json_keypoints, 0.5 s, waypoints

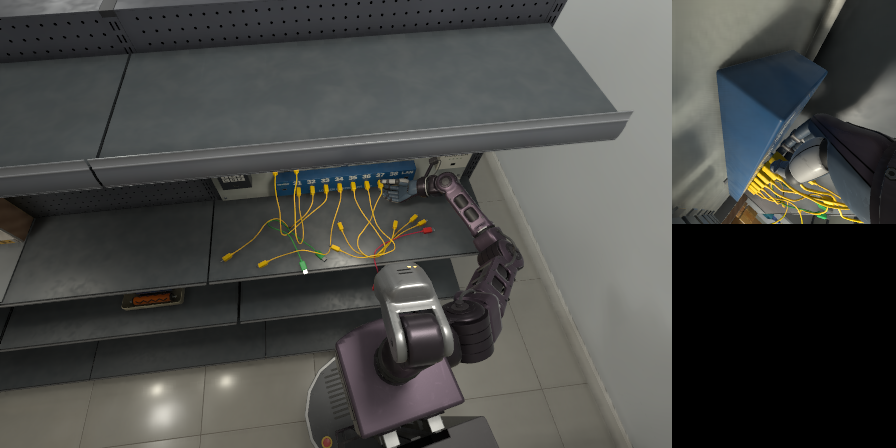R 583 -217 1138, 42 89 16, 19 9 -98, 7, tips 14 32 104, 16 53 106, 3 51 105, -10 44 101, -23 46 92. Base. Camera 2 109 2001, 48 -14 -87, -29 -96 -1
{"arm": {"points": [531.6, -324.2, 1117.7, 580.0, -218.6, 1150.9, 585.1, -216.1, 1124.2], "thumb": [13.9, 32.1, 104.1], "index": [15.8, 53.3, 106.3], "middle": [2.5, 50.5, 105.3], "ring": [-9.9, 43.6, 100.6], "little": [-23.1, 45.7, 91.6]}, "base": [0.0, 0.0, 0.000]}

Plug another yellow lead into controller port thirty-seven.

{"arm": {"points": [536.9, -330.5, 1118.6, 587.1, -225.2, 1148.6, 590.9, -223.4, 1129.1], "thumb": [18.0, 66.3, 83.5], "index": [16.6, 29.0, 95.8], "middle": [3.7, 39.0, 99.7], "ring": [-9.6, 42.9, 100.4], "little": [-23.1, 45.6, 91.6]}, "base": [0.1, 0.0, 0.000]}
